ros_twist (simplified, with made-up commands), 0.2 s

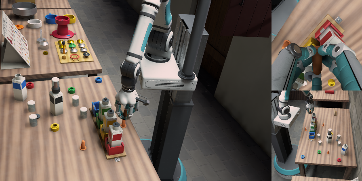R 245 338 209, 0 0 -100, 100 3 0, 16, tips 0 -15 147, 16 -5 146, 10 13 146, -10 14 147, -14 -5 146. Base. Camera 395 1407 1093, -14 -81 -56, -99 9 11

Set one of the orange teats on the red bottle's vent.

twist: {linear: {x: 0.057, y: 0.042, z: 0.047}, angular: {x: 0.00, y: 0.01, z: 1.26}}
gripper: {position: 0.001}
thumb: {thumb_x: 0.000, thumb_y: 0.000, thumb_z: 0.000}
index: {index_x: 0.000, index_y: 0.000, index_z: 0.000}
middle: {middle_x: 0.000, middle_y: 0.000, middle_z: 0.000}
ring: {ring_x: 0.000, ring_y: 0.000, ring_z: 0.000}
little: {little_x: 0.000, little_y: 0.000, little_z: 0.000}
cmd_vel: {linear: {x: 0.000, y: 0.000}, angular: {z: 0.00}}
